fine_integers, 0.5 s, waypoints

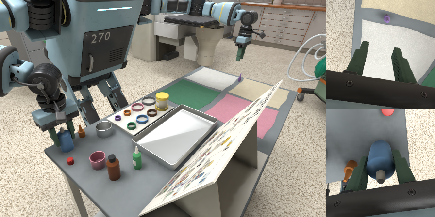R 302 -374 46, -1 0 -100, -1 -100 0, 40. L 514 576 135, 0 0 -100, -1 -100 0, 40. Base. Camera 837 -552 472, -51 67 -54, 78 62 3
30178,-37403,4579,31378,-167,-80,3952,51441,57601,13496,31405,-95,64,4002,0,0,0

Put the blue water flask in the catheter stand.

30346,-36758,9163,31376,-175,-90,3608,51469,57617,13485,31405,-94,64,4002,-4,0,0
